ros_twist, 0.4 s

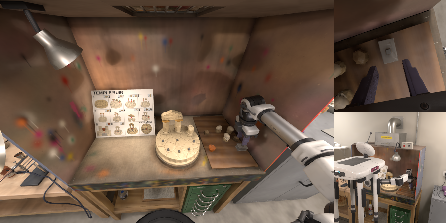R 629 -415 965, -2 -19 -98, -100 8 1, 40. Base. Head -2 36. Camera 257 -4 1433, 80 -3 -59, -4 -100 0

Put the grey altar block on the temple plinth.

twist: {linear: {x: -0.008, y: -0.036, z: -0.009}, angular: {x: 0.00, y: 0.00, z: 0.00}}
gripper: {position: 0.040}
cmd_vel: {linear: {x: 0.000, y: 0.000}, angular: {z: 0.000}}
head: {pan: 0.00, tilt: 0.00}
